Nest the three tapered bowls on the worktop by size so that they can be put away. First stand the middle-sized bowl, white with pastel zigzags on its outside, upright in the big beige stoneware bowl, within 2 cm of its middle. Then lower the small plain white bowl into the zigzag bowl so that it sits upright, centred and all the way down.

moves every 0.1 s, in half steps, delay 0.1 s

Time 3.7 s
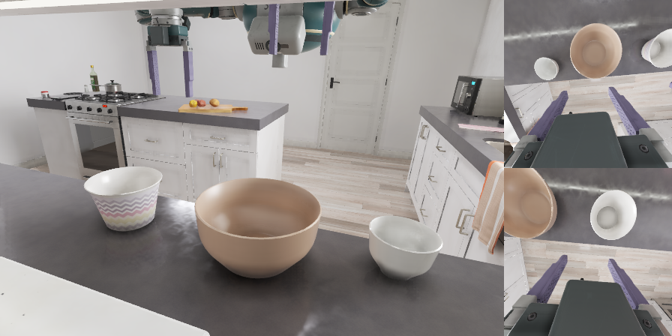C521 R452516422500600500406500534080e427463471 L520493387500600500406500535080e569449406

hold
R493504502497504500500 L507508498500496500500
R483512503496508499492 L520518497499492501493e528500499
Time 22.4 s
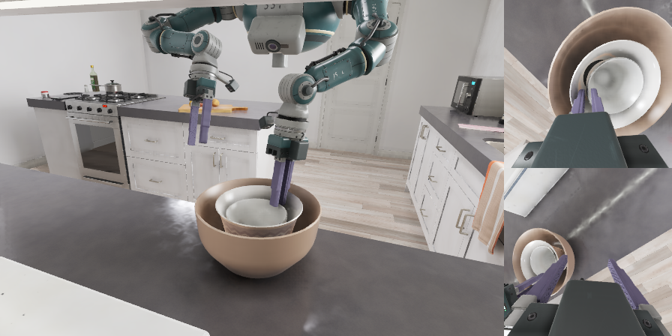C521 R467543413492592461452531582080e432480474 L515564385488599490424485437011e569484414

L543418525500500500510
L566434530
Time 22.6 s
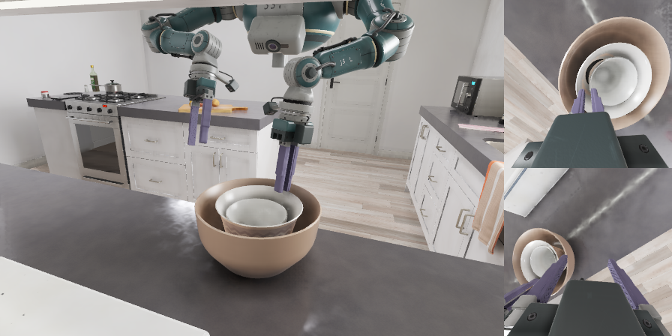C521 R467543413492592461452531582080e432480474 L519553387488599489424484437011e577480413

L583456535503500500535e595468505
L594470538
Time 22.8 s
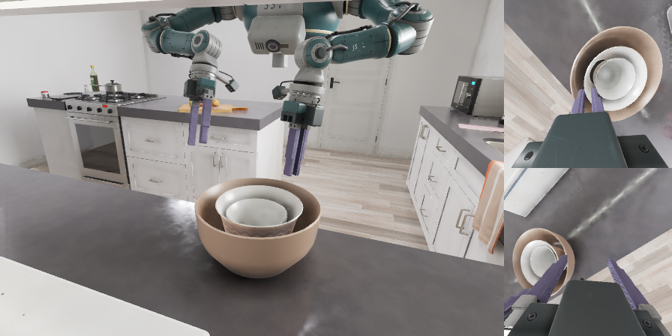C521 R467543413492592461452531582080e432480474 L527549391488599489424484437017e586477413

L597480537503500500540
L597486537501500499540
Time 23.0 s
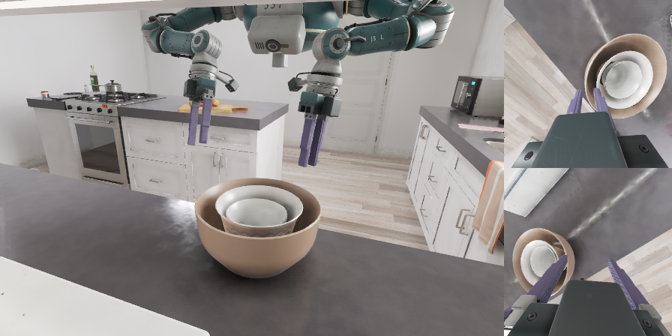C521 R467543413492592461452531582080e432480474 L537546394488599490424484437035e596475415

L587486533501500499540
L567490525501500499536
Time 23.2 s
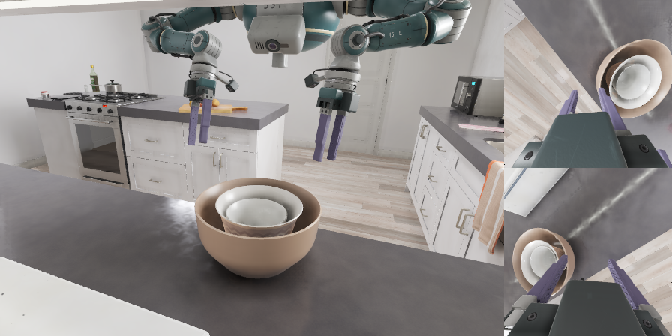C521 R467543413492592461452531582080e432480474 L544545397488599490424484437049e605472419

L544494517
L520498508
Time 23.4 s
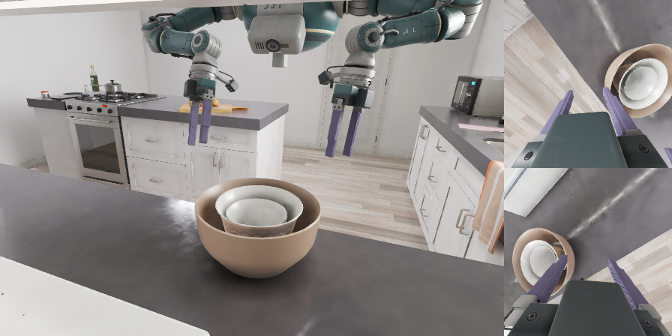C521 R467543413492592461452531582080e432480474 L551544400488599490424485437071e609470422

hold
L500500500
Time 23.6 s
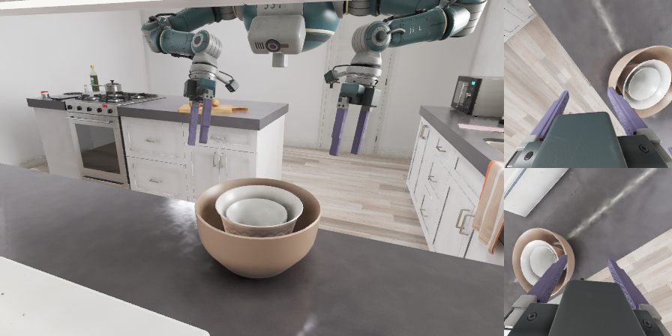C521 R467543413492592461452531582080e432480474 L552544400488599490424485436080e610470422

hold
L500500500
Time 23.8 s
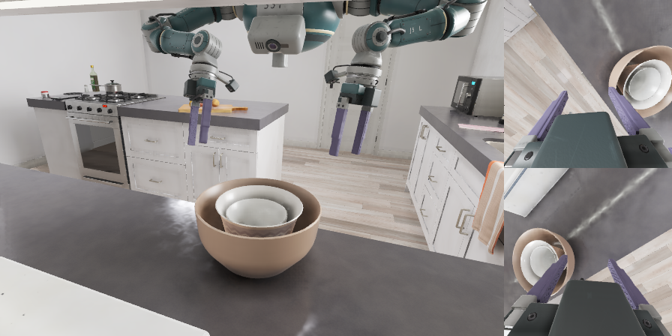C521 R467543413492592461452531582080e432480474 L552544400489599490424485436080e610470422

hold
hold
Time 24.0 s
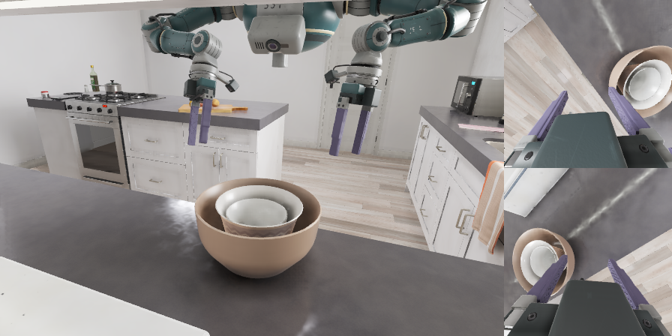C521 R467543413492592461452531582080e432480474 L552544400489599490424485436080e610470422

hold
hold
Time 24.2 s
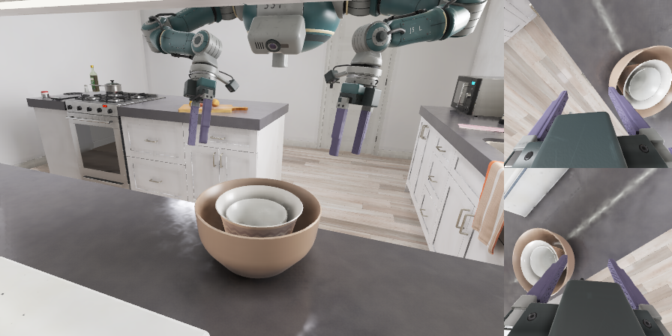C521 R467543413492592461452531582080e432480474 L552544400489599490424485436080e610470422

hold
hold
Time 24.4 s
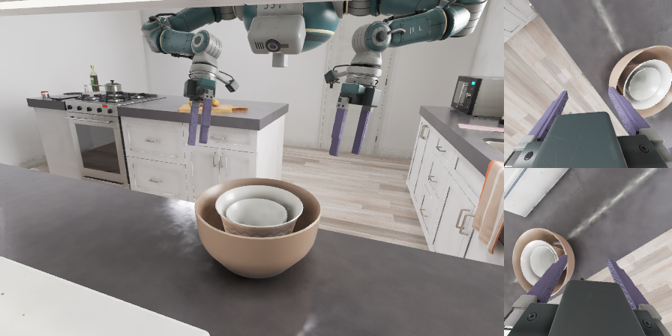C521 R467543413492592461452531582080e432480474 L552544400489599490424485436080e610470422

done
